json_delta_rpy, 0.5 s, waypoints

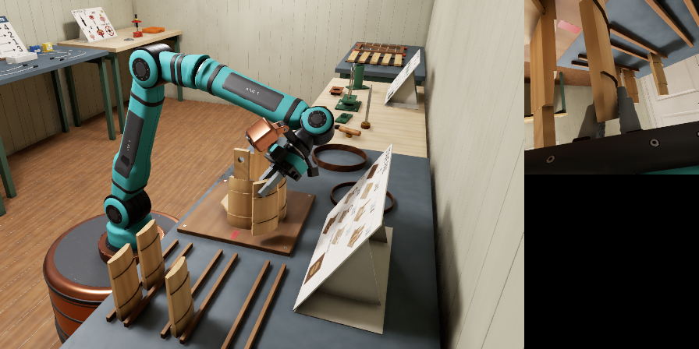R 713 -196 972, -41 -66 -63, 85 -53 0, 16. Base. Camera 1103 -1052 1489, -37 81 -45, 91 42 2

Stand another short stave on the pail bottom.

{"arm": {"position": {"x": -6.9, "y": 47.8, "z": -9.9}, "rotation": {"roll": 0.1, "pitch": 0.4, "yaw": -6.7}, "grip": 0.00}, "base": {"forward": 0.1, "left": -0.1, "turn_left": 0.0}}
